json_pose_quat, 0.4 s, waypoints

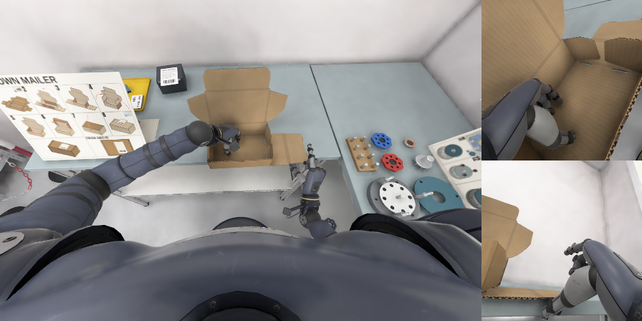R 385 -238 890, 97 17 -18, 23 -33 91, 72, tips 15 -12 123, 15 106 123, 6 44 74, -10 40 66, -21 39 60. L 454 12 867, -7 -12 -99, -85 52 0, 35, tips 15 -12 124, 15 -81 125, 6 -43 74, -10 -40 66, -21 -39 59. Base. Head -2 64. Camera 107 -2 1448, 44 -2 -90, -4 -100 0
{"right": {"position": [0.385, -0.238, 0.890], "rotation": [0.312, 0.595, 0.487, 0.558], "gripper": 0.072, "thumb": [0.015, -0.012, 0.123], "index": [0.015, 0.106, 0.123], "middle": [0.006, 0.044, 0.074], "ring": [-0.010, 0.040, 0.066], "little": [-0.021, 0.039, 0.060]}, "left": {"position": [0.454, 0.012, 0.867], "rotation": [0.061, 0.487, -0.871, 0.033], "gripper": 0.035, "thumb": [0.015, -0.012, 0.124], "index": [0.015, -0.081, 0.125], "middle": [0.006, -0.043, 0.074], "ring": [-0.010, -0.040, 0.066], "little": [-0.021, -0.039, 0.059]}, "base": [0.000, 0.000, 0.000], "head": [-0.042, 1.118]}

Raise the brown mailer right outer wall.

{"right": {"position": [0.404, -0.239, 0.911], "rotation": [0.306, 0.593, 0.484, 0.566]}, "left": {"position": [0.454, 0.013, 0.851], "rotation": [0.061, 0.489, -0.869, 0.034], "gripper": 0.020, "thumb": [0.018, -0.023, 0.124], "index": [0.014, -0.081, 0.125], "middle": [0.006, -0.043, 0.073], "ring": [-0.010, -0.040, 0.067], "little": [-0.021, -0.040, 0.059]}}
